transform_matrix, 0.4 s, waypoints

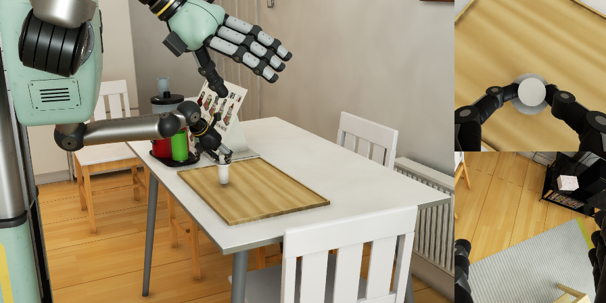R 393 -461 527, 67 2 -74, 44 -81 38, 126, tips 0 -75 145, 23 74 147, 0 74 147, -23 74 147. L 467 459 101, 46 41 -79, 66 -75 -1, 21, tips 0 22 145, 23 -96 135, 0 -17 146, -23 -93 137. Base. Camera 238 -1326 680, 13 95 -30, 99 -15 -5
right matrix: 0.599 0.440 0.669 0.393 0.581 -0.814 0.015 -0.461 0.551 0.380 -0.743 0.527; gripper: 0.126; thumb: 0.000 -0.075 0.145; index: 0.023 0.074 0.147; middle: 0.000 0.074 0.147; ring: -0.023 0.074 0.147
left matrix: 0.590 0.665 0.459 0.467 0.521 -0.747 0.414 0.459 0.618 -0.005 -0.787 0.101; gripper: 0.021; thumb: 0.000 0.022 0.145; index: 0.023 -0.096 0.135; middle: 0.000 -0.017 0.146; ring: -0.023 -0.093 0.137
base: 0.000 0.000 0.000

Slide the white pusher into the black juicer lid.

right matrix: 0.598 0.440 0.669 0.393 0.581 -0.814 0.016 -0.461 0.552 0.380 -0.743 0.527
left matrix: 0.568 0.693 0.444 0.458 0.542 -0.721 0.432 0.492 0.620 -0.004 -0.785 0.161; gripper: 0.007; thumb: 0.000 0.010 0.141; index: 0.023 -0.087 0.141; middle: 0.000 0.000 0.139; ring: -0.023 -0.083 0.143
